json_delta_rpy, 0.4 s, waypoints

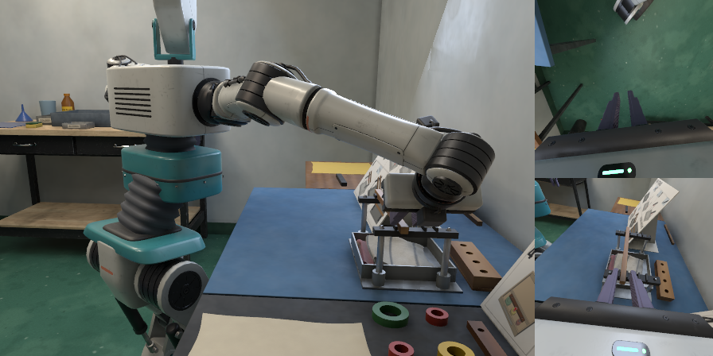R 71 -660 947, 67 51 -54, 60 -80 0, 27. L 332 276 930, 15 20 -97, -79 62 1, 19. Base. Camera -613 -938 1180, 73 65 -23, 67 -75 0

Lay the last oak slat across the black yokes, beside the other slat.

{"right": {"position": {"x": 69.9, "y": 1.4, "z": 16.5}, "rotation": {"roll": -0.9, "pitch": -0.7, "yaw": -2.7}}, "left": {"position": {"x": 0.0, "y": 0.2, "z": -0.1}}}
